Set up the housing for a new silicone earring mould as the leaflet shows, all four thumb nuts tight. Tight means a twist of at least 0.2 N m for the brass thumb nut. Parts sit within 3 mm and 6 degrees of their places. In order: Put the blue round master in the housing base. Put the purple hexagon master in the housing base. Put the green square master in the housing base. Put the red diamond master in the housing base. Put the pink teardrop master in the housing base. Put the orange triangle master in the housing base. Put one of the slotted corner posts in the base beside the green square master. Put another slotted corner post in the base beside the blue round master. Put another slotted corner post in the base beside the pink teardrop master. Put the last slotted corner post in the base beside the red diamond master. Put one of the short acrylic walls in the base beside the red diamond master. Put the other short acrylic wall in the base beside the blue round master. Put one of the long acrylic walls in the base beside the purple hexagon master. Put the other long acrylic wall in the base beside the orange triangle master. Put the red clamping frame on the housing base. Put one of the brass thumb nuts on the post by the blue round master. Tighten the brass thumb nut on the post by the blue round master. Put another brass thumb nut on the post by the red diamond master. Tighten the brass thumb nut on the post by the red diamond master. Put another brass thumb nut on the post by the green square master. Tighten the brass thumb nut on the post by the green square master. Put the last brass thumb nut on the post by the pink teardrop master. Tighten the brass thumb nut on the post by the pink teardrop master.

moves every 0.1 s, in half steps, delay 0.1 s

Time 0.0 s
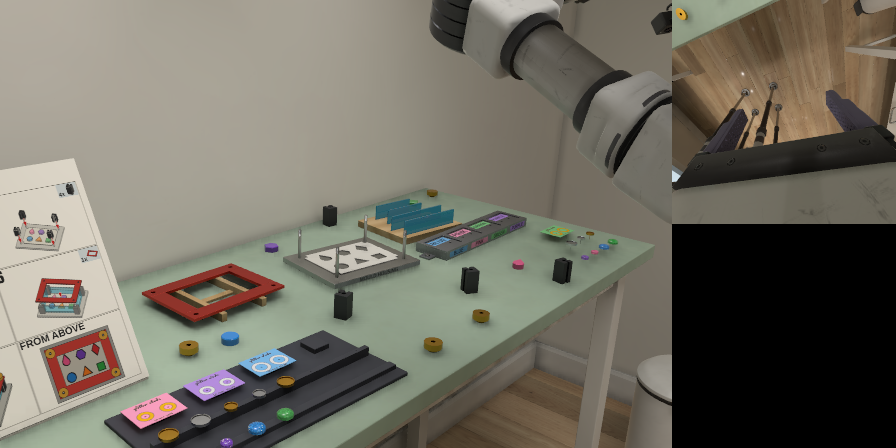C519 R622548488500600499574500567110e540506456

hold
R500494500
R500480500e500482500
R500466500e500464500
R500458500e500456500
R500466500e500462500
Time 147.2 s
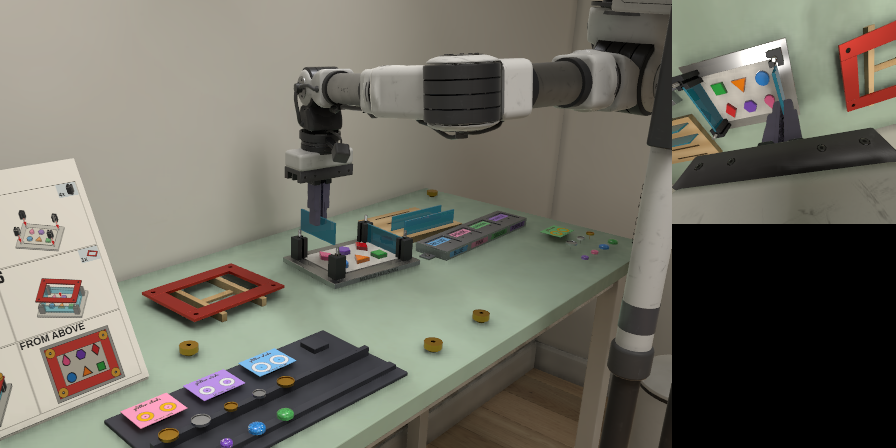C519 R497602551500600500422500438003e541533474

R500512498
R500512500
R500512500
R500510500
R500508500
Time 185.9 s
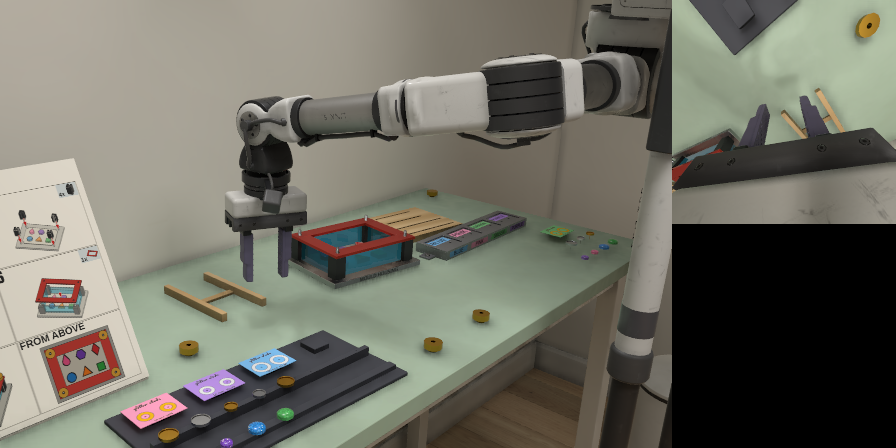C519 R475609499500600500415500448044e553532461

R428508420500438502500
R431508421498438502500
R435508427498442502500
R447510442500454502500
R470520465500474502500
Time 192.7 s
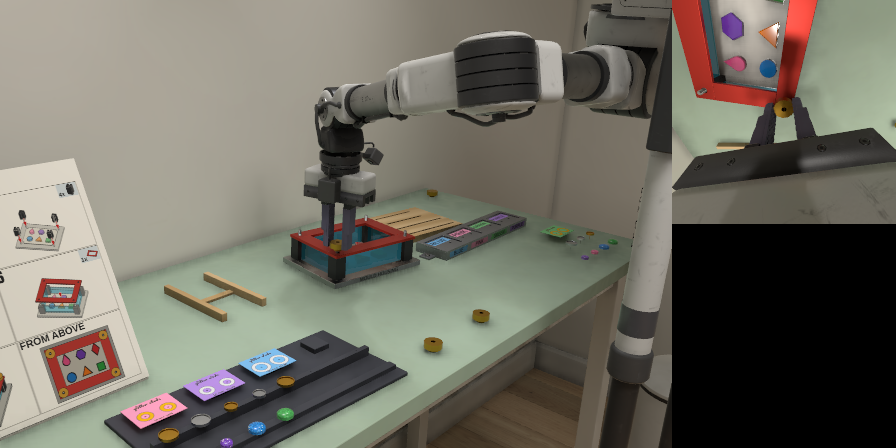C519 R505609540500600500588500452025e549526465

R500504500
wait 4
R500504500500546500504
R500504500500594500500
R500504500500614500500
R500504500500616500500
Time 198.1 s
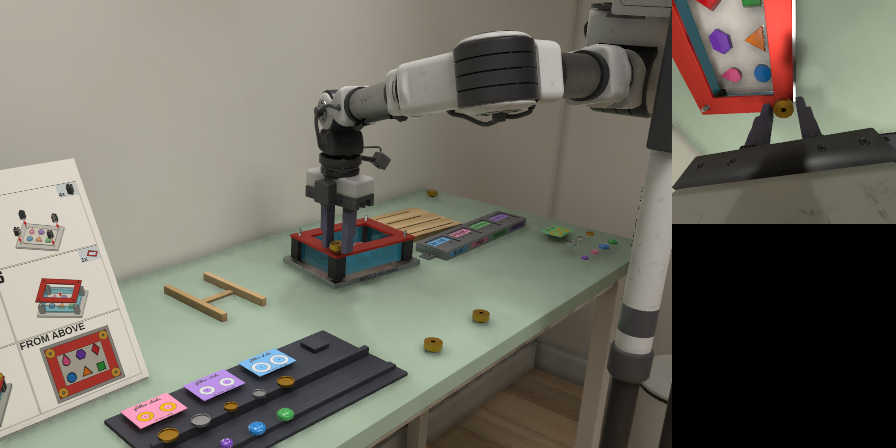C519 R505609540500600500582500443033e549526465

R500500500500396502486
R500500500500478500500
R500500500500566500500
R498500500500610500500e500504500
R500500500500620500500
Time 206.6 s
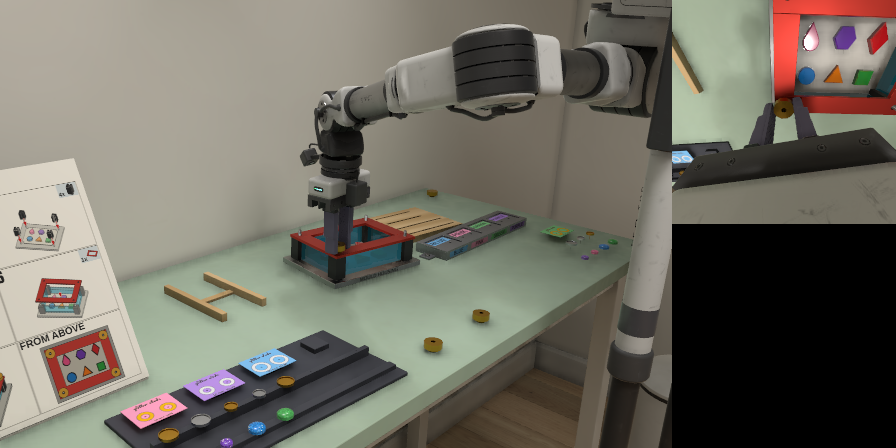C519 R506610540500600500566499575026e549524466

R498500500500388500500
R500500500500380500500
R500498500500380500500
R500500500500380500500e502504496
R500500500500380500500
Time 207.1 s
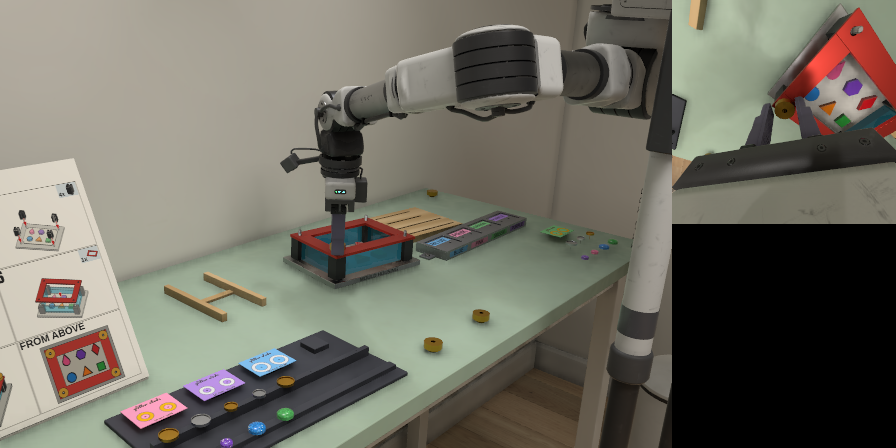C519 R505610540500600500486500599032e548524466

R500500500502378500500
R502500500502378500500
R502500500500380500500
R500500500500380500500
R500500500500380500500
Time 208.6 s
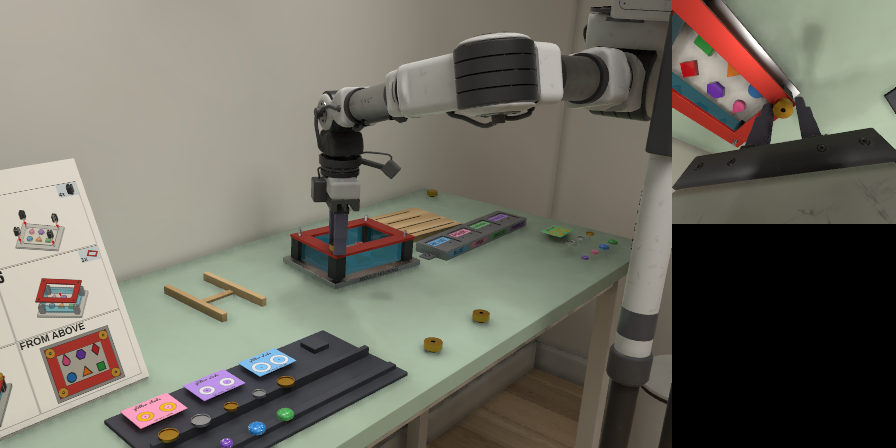C519 R505610540500600500529500404032e549526465

R500500500502380500500e500508500
R500500500500378500500
R500500500500378500500
R500500500500388500500
R500500500500430500500
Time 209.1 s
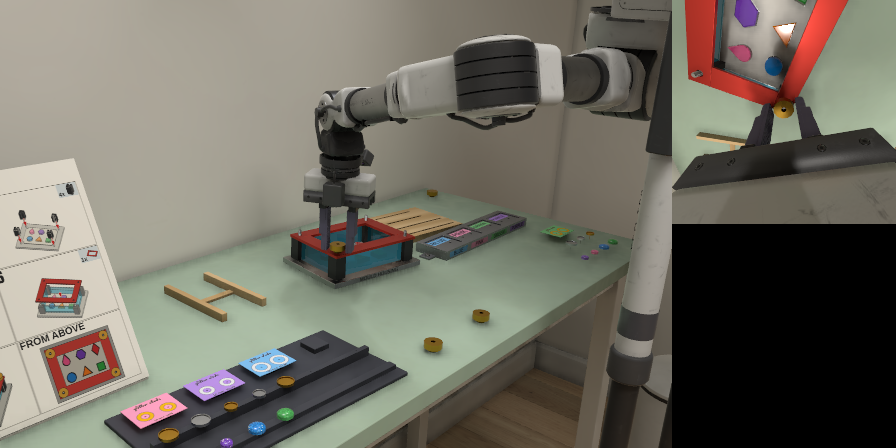C519 R505610540500600500599500483032e549527465

R500500500500472500500
Re502508496
hold
hold
R500502500500550500486
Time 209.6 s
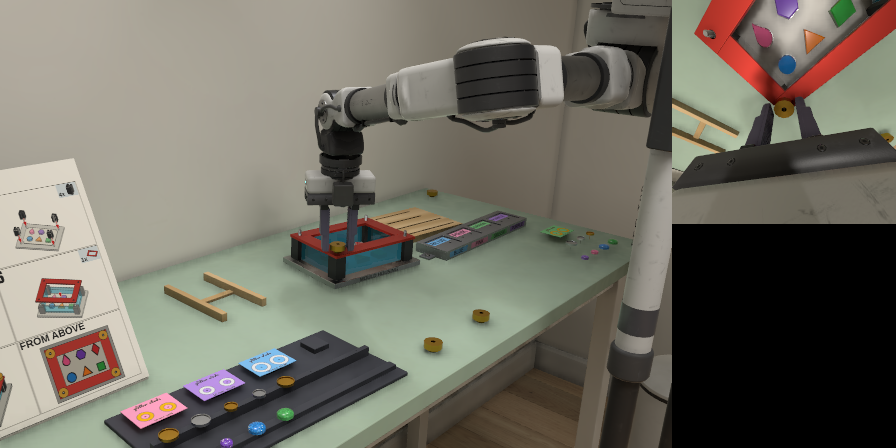C519 R505610540500600500599500515032e549528465

R500500502500600500500
R500500500500620500500
R500500500500620500500
R500500500498620500500
R500500500498620500500e500502500
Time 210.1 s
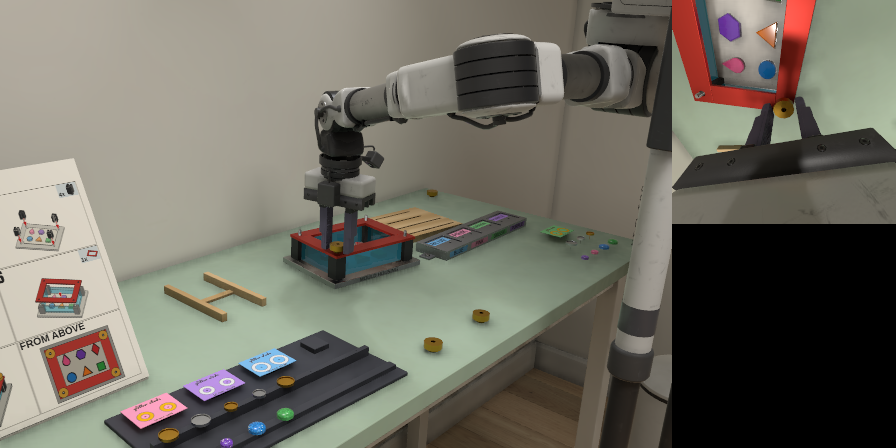C519 R505610540500600500581500441032e549526465

R500500500500620500500
R500500500500620500500
R500498498498622500500
R500498498498622500500
R500500498498620500500
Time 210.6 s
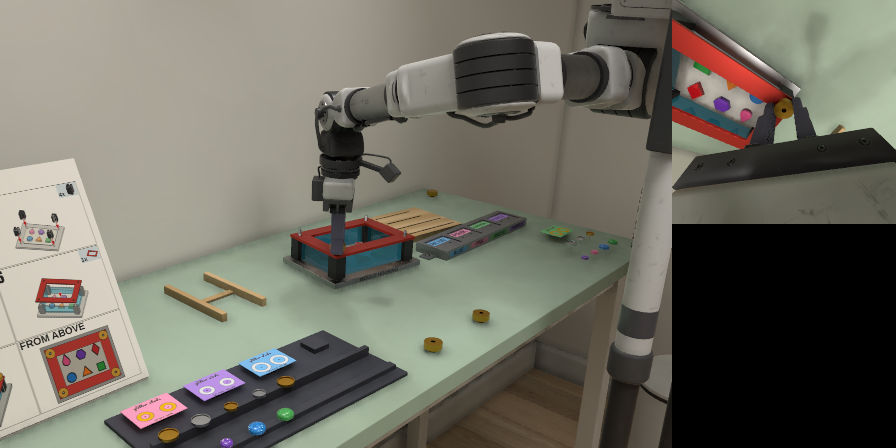C519 R505610540500600500484500401025e549526465

R500500498498620500504
R500500498498620500500e500502500
R500498498498620500500
R500498498498622500500
R500500498498622500500
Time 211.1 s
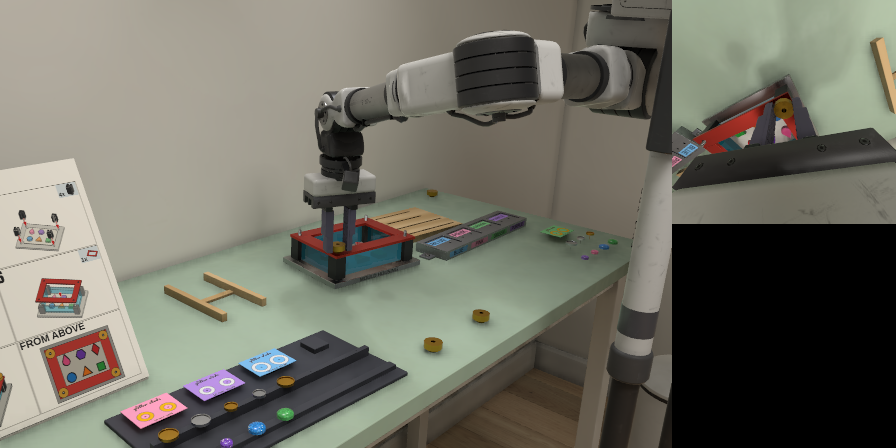C519 R505610540500600501405500470025e549526465

R500498498498620500500
R500498498498620500500
R500498498498620500500
R498498498498622500500
R498498498498622500500e498502502
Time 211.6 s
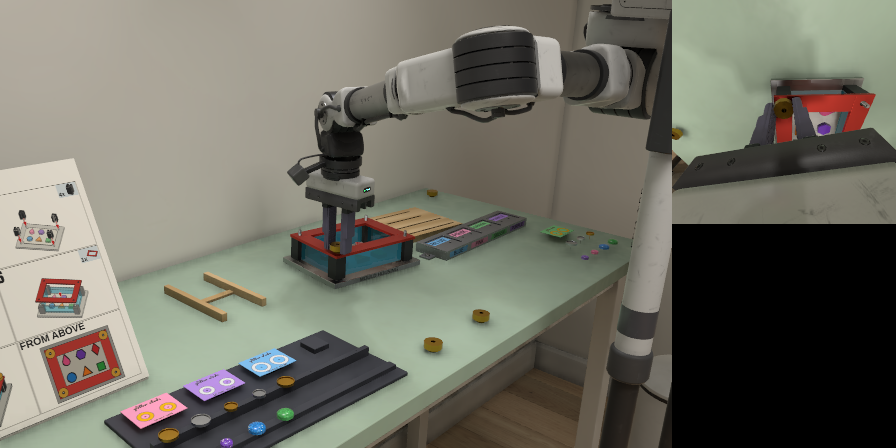C519 R506610540500600500430500571025e549524466

R498500498498620502500
R498498498498620502500
R498498498498616500500
R498498498498588500500
R498498498500558500500
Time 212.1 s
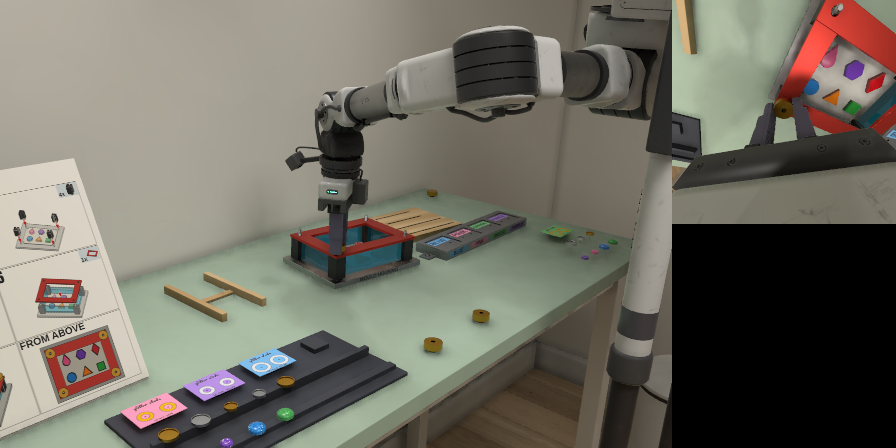C519 R506610540500600500531500595025e549524466

R498498498500544500500
R498498498500540502500
R498498500500540502500
R498498500498528500510
R498498498498474500508
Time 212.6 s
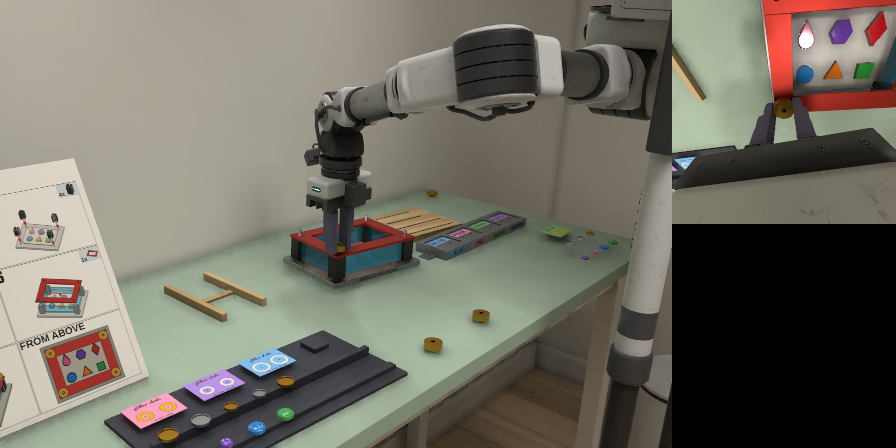C519 R506610540500600500569500572025e549524466

R498498498500416502500e500504500
R498498498500386502500
R502500502502380500500
R502502502502378500500
R500502500500378500500
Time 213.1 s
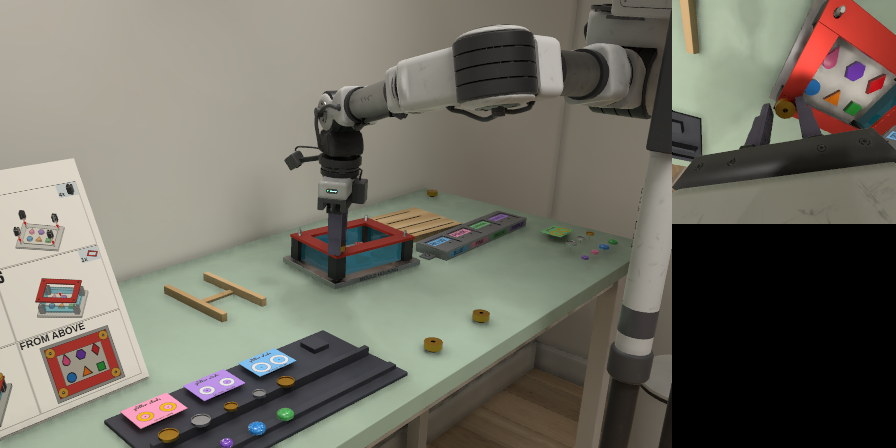C519 R505610540500600500510500600033e549524466

R500500500500380500500e498506502
R500500500502380500500
R500500500502380500500
R500500500500380500500
R500500500500380500500
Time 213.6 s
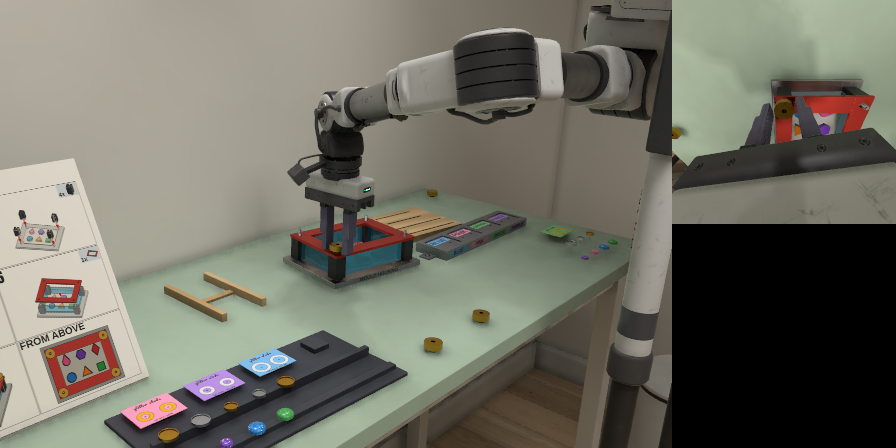C519 R505610540500600500410500544033e548525466

R500500500500378500500e502508496
R500500500502378500500
R500500500502380500500
R500500500500380500500
R500500500500380500500
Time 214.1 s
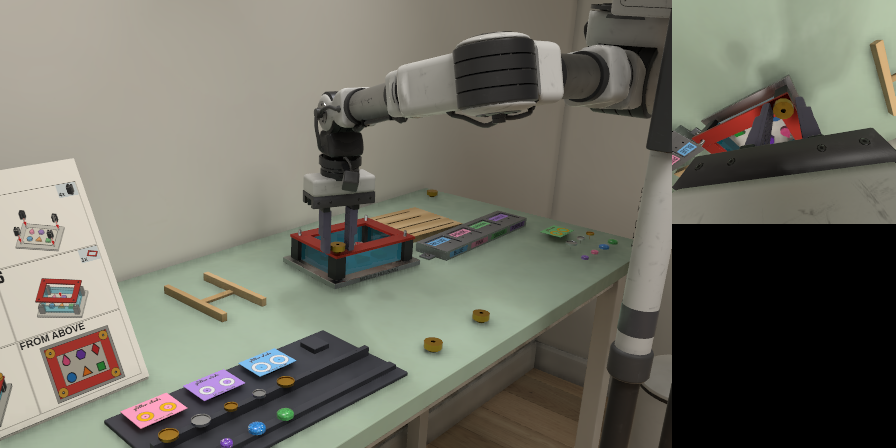C519 R505610540500600500414500449033e549526465

R500500500500380500500
R500500500500380500500
R500500500500380500500
R500500500500378500500e500508500
R500500500500378500500
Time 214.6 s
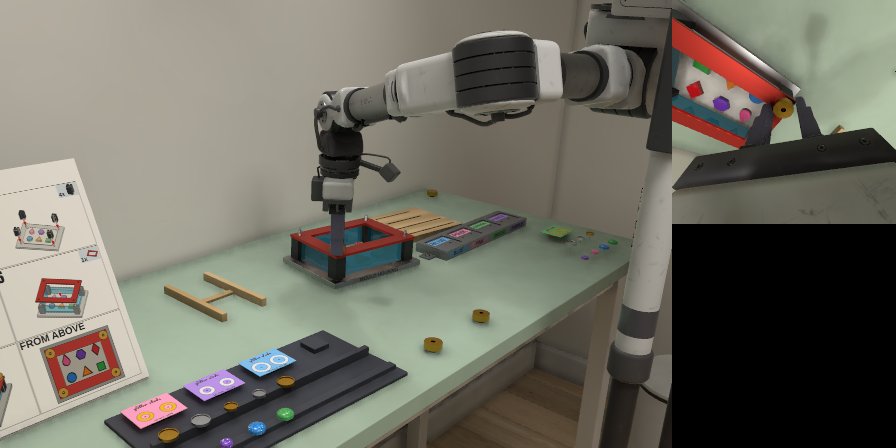C519 R505610540500600500507500400033e548526466

R500500500500380502500
R500498500500380502500
R500500500502380500500
R500500500502380500500e500510500
R500500500500396500486
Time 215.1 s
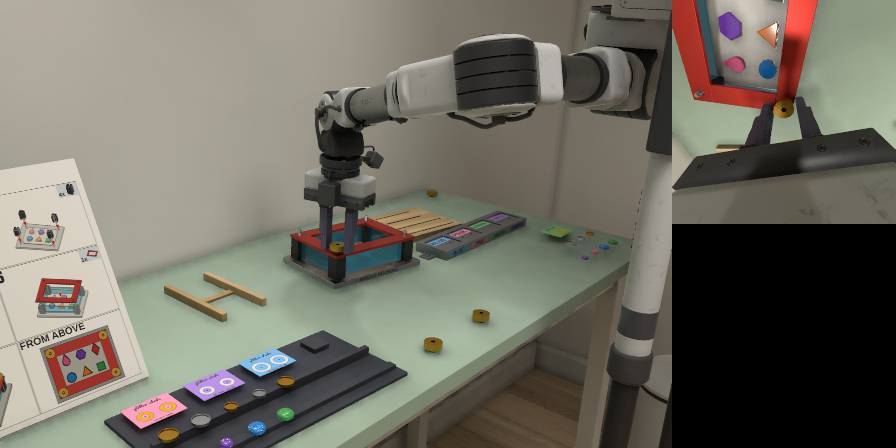C519 R505610540500600500592500461033e549527465

R500500500500476500500
R500500500500566500500
R500500500500612500500
R500500500500620500500
R500500500498620500500
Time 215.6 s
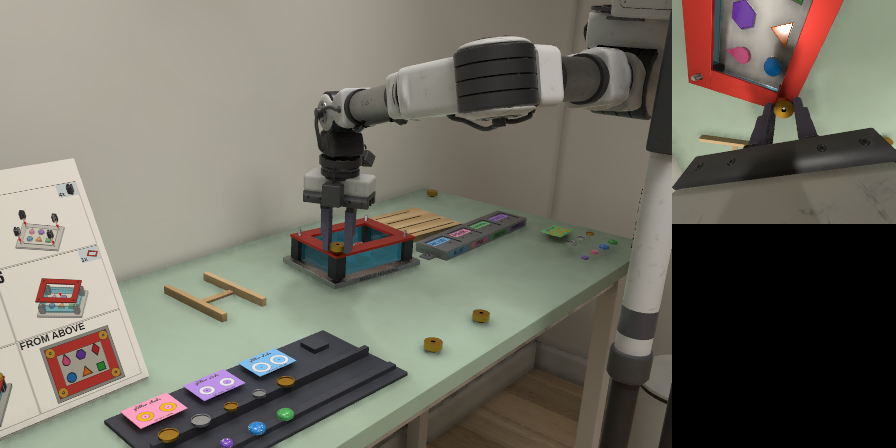C519 R505610540500600500591500459026e549527465

R500500500498620500491
R500500500500620500500
R500500500500620500500e500504500
R500500500500622500500
R500500498498622500500
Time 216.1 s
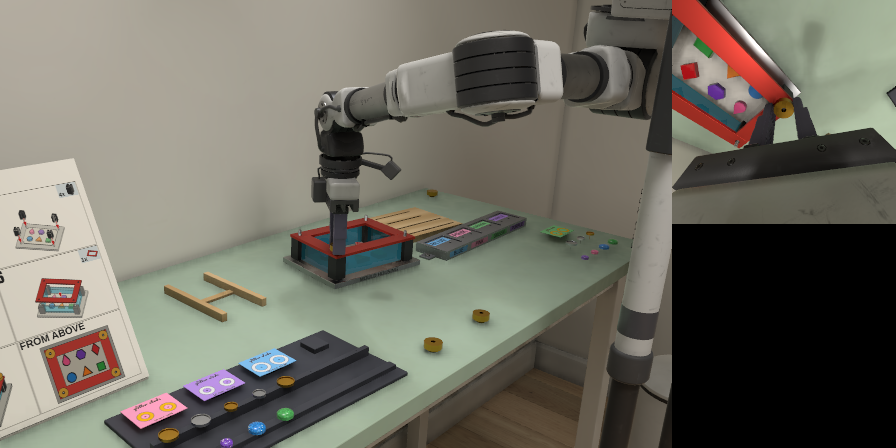C519 R505610540500600500505500400026e549526465

R500500498498620500500
R500500498498620500500
R500500498498620500500
R500500498498620500500
R500500498498620500500e500502500
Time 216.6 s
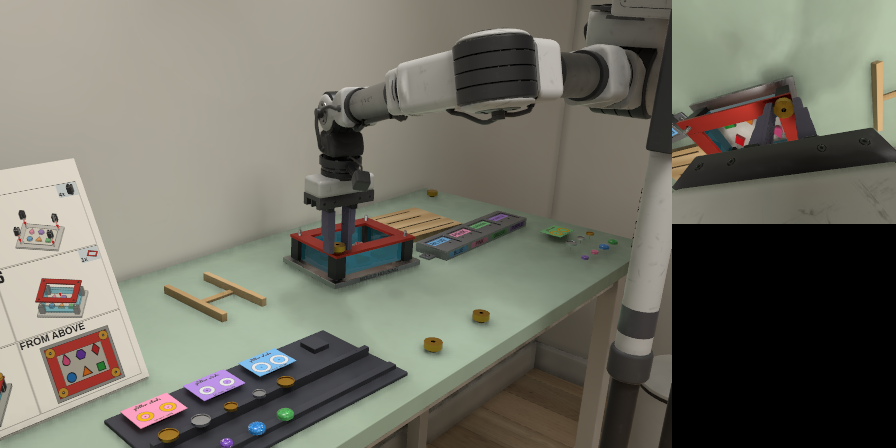C519 R505610540500600500408500460026e548525466

R500500498498622500500
R500500498498622500500
R500500498498620500500
R498500498498620500500
R498500498500616500500
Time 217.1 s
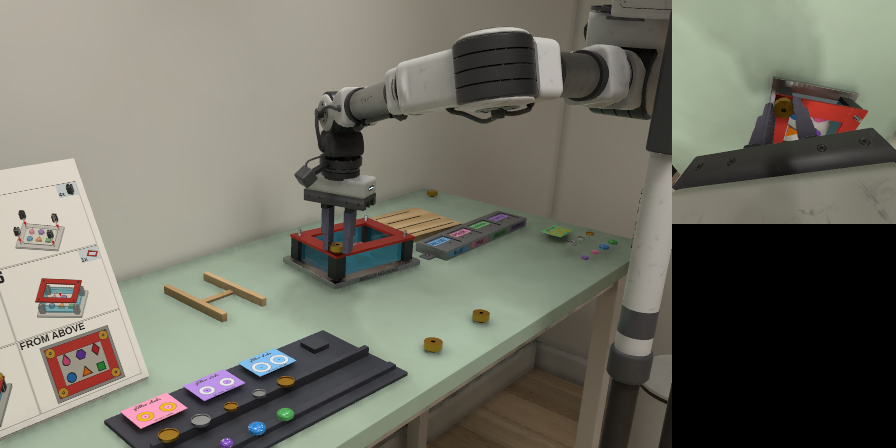C519 R506610540500600500416500555026e548525466

R498500498500588500500
R498500498498558500500
R498500498498544502500
R498500498500540502500
R498500498500540500500
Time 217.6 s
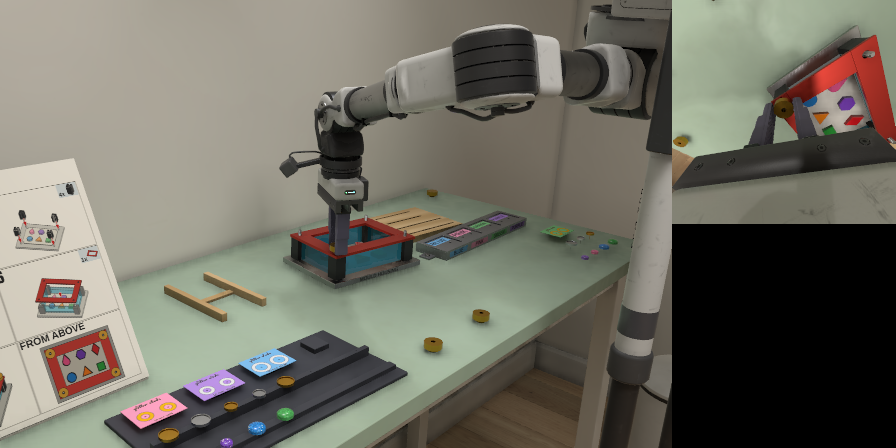C519 R506610540500600500474500597026e548524466

R498500498500544500500
R498500498498572500500e502504496
R498500498498602502500
R498500498498616502500
R498500498498612500500
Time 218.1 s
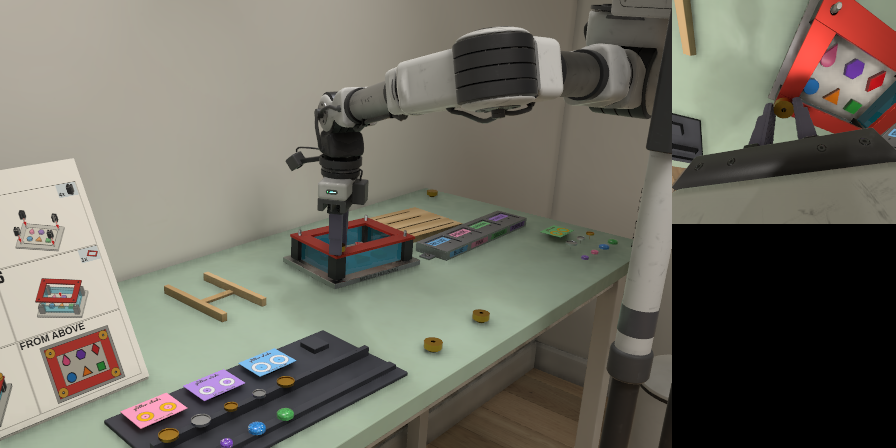C519 R506610540500600500533500594026e549525466

R498500500498572500500
hold
R498500500500504502500
hold
R498500500500494500510
